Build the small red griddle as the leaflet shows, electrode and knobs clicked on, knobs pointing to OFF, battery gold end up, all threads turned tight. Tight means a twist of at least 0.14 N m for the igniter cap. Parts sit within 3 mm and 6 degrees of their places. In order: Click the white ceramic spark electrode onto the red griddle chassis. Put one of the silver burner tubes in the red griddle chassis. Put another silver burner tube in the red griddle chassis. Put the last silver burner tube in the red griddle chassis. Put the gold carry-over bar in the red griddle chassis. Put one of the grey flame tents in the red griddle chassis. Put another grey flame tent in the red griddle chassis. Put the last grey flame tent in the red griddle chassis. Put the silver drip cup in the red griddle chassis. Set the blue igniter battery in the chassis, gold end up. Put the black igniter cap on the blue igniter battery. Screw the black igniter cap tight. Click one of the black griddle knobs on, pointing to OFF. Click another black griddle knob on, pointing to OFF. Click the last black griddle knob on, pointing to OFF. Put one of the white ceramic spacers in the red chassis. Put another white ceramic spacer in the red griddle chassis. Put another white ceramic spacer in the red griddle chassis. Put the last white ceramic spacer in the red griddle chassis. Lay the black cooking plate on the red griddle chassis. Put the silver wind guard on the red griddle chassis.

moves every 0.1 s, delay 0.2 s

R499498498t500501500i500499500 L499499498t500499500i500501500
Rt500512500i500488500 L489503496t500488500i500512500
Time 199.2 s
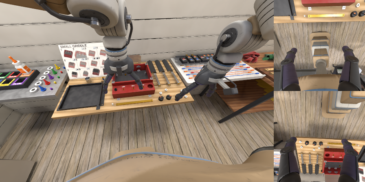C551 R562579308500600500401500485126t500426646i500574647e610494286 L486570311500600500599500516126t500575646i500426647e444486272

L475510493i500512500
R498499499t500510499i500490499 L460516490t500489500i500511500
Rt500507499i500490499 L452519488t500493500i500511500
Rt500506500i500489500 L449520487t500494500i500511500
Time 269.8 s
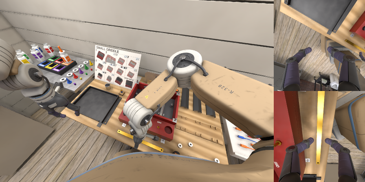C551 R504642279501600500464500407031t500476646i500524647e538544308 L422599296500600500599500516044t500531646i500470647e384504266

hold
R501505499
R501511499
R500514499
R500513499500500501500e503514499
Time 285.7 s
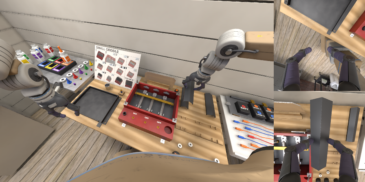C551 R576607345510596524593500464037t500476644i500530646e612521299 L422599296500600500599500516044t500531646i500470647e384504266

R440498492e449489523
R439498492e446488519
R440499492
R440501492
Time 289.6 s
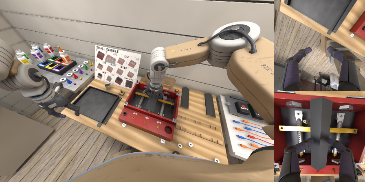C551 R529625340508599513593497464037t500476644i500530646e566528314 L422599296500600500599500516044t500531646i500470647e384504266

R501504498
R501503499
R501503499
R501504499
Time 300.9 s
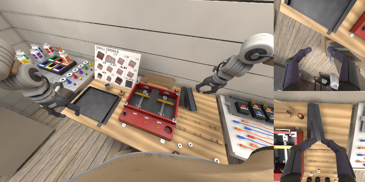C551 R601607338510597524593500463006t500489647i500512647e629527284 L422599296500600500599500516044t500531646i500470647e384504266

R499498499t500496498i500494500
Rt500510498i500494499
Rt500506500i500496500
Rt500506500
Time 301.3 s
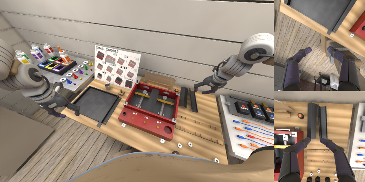C551 R601607338510597524593500463019t500472646i500507647e628527284 L422599296500600500599500516044t500531646i500470647e384504266

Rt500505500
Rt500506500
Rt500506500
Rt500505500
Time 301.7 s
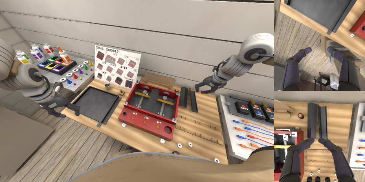C551 R601607338510597524593500463008t500480646i500504647e629527284 L422599296500600500599500516044t500531646i500470647e384504266

R499500500500500499500t500499500i500513500
R500507503499499496500t500485500i500525500
R502513507498498492500t500474500i500535500e482494521
R503516509497498490500
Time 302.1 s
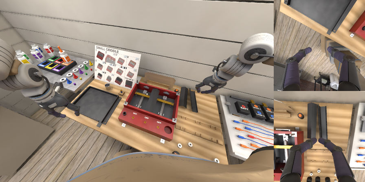C551 R601609339512596524593498464017t500480646i500514647e627527286 L422599296500600500599500516044t500531646i500470647e384504266

R503516510497498489500
R503517509497498490500
R503517509497498490500
R503517509497498490500
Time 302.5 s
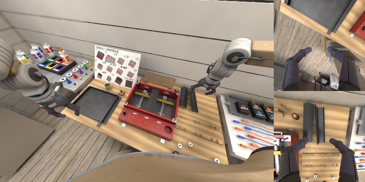C551 R603616343525595520593483467065t500459646i500540647e619526295 L422599296500600500599500516044t500531646i500470647e384504266

R502516509497498490500
R503516509497498490500
R503517509497498490500
R503517509497497490500
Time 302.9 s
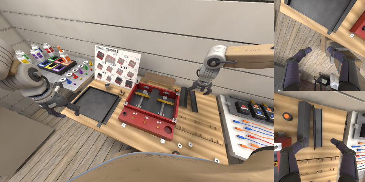C551 R604623347537591516590468470066t500459646i500541647e608530304 L422599296500600500599500516044t500531646i500470647e384504266

R503517509497497490500
R503516509497498490500
R503514508498498491500
R501508504
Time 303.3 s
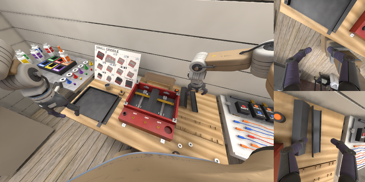C551 R606630351548587513586456475066t500459646i500541647e596536310 L422599296500600500599500516044t500531646i500470647e384504266

R500502500500500498500
hold
R500498499500500500500
R500498499
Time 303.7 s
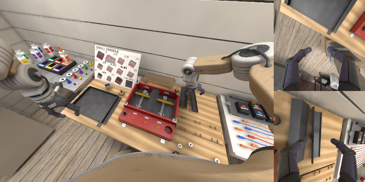C551 R607633352554584512583450477066t500459646i500541647e592539311 L422599296500600500599500516044t500531646i500470647e384504265

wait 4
R501499498
hold
R501499498
hold
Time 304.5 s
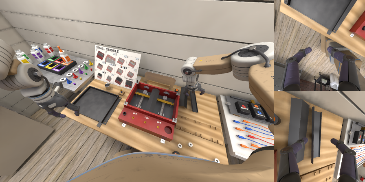C551 R607633352553584512583450477066t500459646i500541647e592539311 L422599296500600500599500516044t500531646i500470647e384504265

hold
R501499498
R503504497
R506510496
R508513496
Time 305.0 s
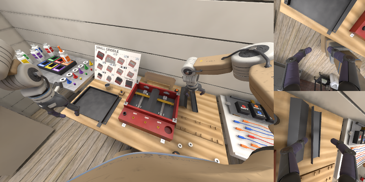C551 R608634352553584512583450477066t500459646i500541647e593540311 L422599296500600500599500516044t500531646i500470647e384504265

R509513496
R508513497
R507512496
R505506497
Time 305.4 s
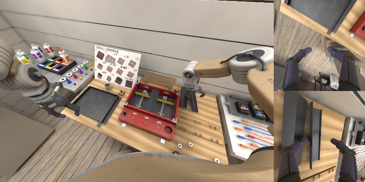C551 R611640351554584512583450477066t500459646i500541647e593544311 L422599296500600500599500516044t500531646i500470647e384504265

R504500497
R504494497501499503500
R505491497502500505500e522494491
R507489497502500507500e526494489
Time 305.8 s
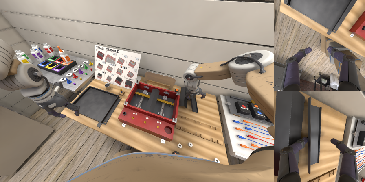C551 R613641350551585513585452477066t500458646i500541647e596544310 L422599296500600500599500516044t500531646i500470647e384504265

R508490496502500507500e525494488
R509490497502500507500
R509491496502500507500
R510492496502500507500
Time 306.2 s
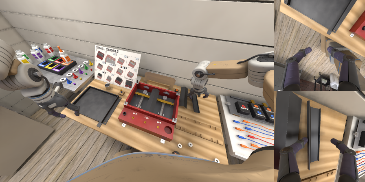C551 R616638350544589515588460476066t500458646i500541647e606541305 L422599296500600500599500516044t500531646i500470647e384504266

R510492496502500508500
R511493495502500508500
R511494495502500507500
R512496495502500507500
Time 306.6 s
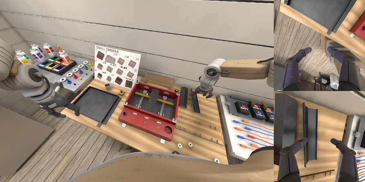C551 R620636349534592517592470475066t500458646i500541647e616538298 L422599296500600500599500516044t500531646i500470647e384504266

R513496496502500507500
R513497496502500507500
R512498495502500507500
R512499494502500507500
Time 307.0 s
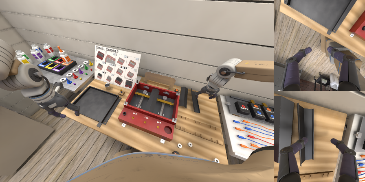C551 R625635347524595520595481474066t500458646i500541647e623537292 L422599296500600500599500516044t500531646i500470647e384504266

R513499494503500507500
R513501495503500507500
R512502495502500507500
R512503495502500507500
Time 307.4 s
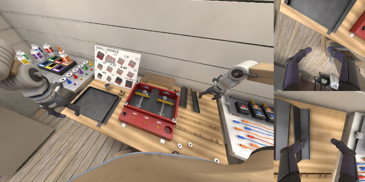C551 R630636346514596523596492473066t500458646i500541647e628538285 L422599296500600500599500516044t500531646i500470647e383504266

R511503496502500507500
R507501497
R502499498
hold
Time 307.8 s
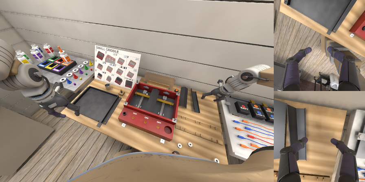C551 R634638345507597525596500473066t500458646i500541647e631539281 L422599296500600500599500516044t500531646i500470647e383504266

hold
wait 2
R492495501499500496500t500512500i500488500
R483492503498500492500
R477491505498500490500t500512500i500488500
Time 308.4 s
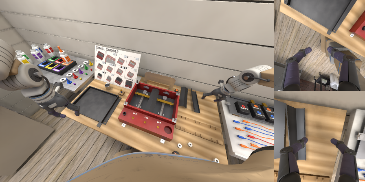C551 R633637345509597524596498473062t500461646i500539647e630539282 L422599296500600500599500516044t500531646i500470647e383504266

R478491505498500490500t500513500i500487500
R479492505497500490500t500509500i500491500
R479494505497500490500t500510497i500485496
R478496505497500489500t500504500i500495500
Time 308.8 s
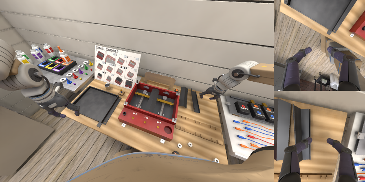C551 R626635347520595522595486474033t500476646i500525647e625537289 L422599296500600500599500516044t500531646i500470647e384504266

R477498504497499489500t500511497i500485495
R477499504497499489500t500521491i500471486
R479501504497500489500t500498501i500503501
R479503505497500489500
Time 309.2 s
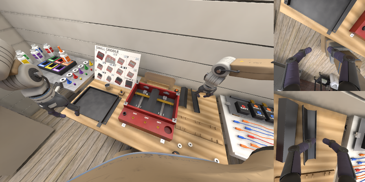C551 R618634349534592518592471475009t500486644i500512644e614538300 L422599296500600500599500516044t500531646i500470647e384504266

R479505505497500490500
R479506505497500490500
R481506503498500491500
R488503501499500494500
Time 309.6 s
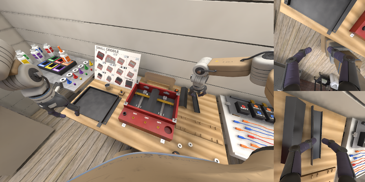C551 R610636352547587514587457477018t500482646i500517646e599542309 L422599296500600500599500516044t500531646i500470647e384504266

hold
R500499498500500499500
R500499498
hold
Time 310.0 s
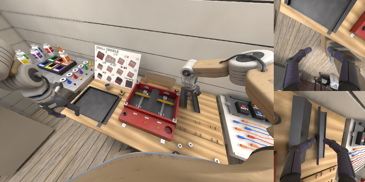C551 R606637353553584513584450478020t500482646i500518646e593544311 L422599296500600500599500516044t500531646i500470647e384504266

hold
R503504498
R506509498
R509513497
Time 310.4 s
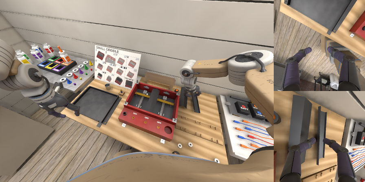C551 R607639352553584513584450478020t500482646i500518646e593545311 L422599296500600500599500516044t500531646i500470647e384504266

R508513497
R508513497
R507511498t500505500i500496500
R504507498
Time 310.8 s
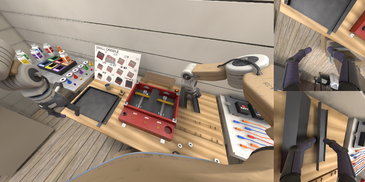C551 R610645352553584513584450478020t500482646i500518646e593549310 L422599296500600500599500516044t500531646i500470647e384504266

R500502498t500505500i500496500
R498500499t500505500i500496500
R498499499t500505500i500496500
R498499499t500505500i500496500
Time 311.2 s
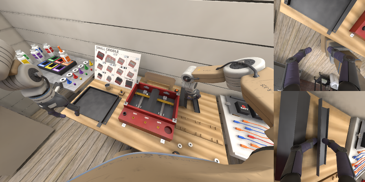C551 R610646352553584513584450478008t500488646i500513646e593550310 L422599296500600500599500516044t500531646i500470647e384504266

R498499499i500496500
Rt500500499i500496500
Rt500498500i500495500
Rt500507497i500491496
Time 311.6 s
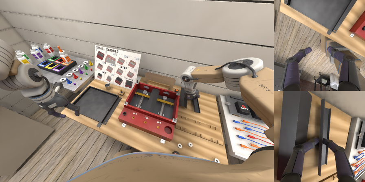C551 R610647352553584513584450478001t500491646i500509647e592551310 L422599296500600500599500516044t500531646i500470647e384504266

Rt500521489i500473483
Rt500532479i500460468
Rt500534476i500456462
R500498498500500501500
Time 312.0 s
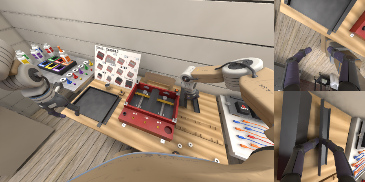C551 R610647352553584513584450478000t500494645i500506645e592551310 L422599296500600500599500516044t500531646i500470647e384504266

R502494497502500508500t500532477
R503489496504501515500
R505486495505502519500
R504486495505502519500
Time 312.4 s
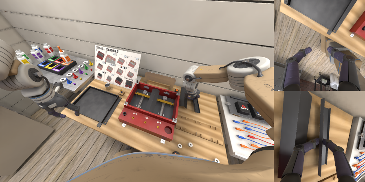C551 R610644351542589516589462475000t500495645i500506645e600547307 L422599296500600500599500516044t500531646i500470647e384504265

R503487494506501520500
R503488493506501520500
R504490492506501520500
R504492491506502519500
